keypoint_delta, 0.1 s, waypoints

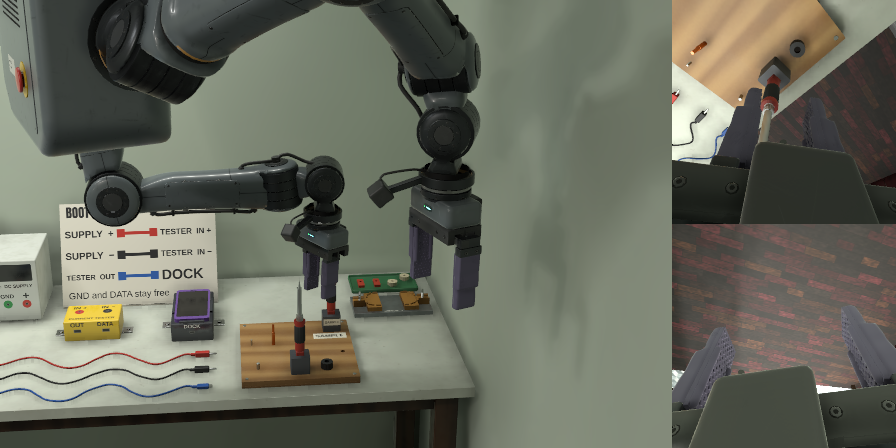R 139 538 1174, 0 100 0, 44 0 -90, 94. L -26 769 1660, -4 100 0, 65 2 -76, 38. Base. Camera 948, 0 36 93, 100 0 0

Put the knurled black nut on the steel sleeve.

R500500500 L525564511497501498487499488 B500500500
